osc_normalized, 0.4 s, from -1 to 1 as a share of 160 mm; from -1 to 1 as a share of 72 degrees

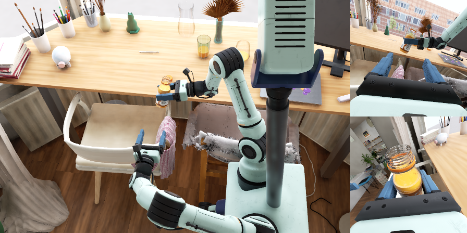R 345 -429 159, 98 12 -15, 8 -97 -22, 60. L 332 -201 173, -3 -100 -7, -100 2 9, 80. Camera 89 533 1341, 12 -58 -81, -99 -15 -4

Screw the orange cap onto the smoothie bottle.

[0.039, 0.355, -0.013, -0.135, 0.078, 0.118, -0.06, 0.061, -0.369, -0.242, 0.007, -0.048, -0.041, -0.70]
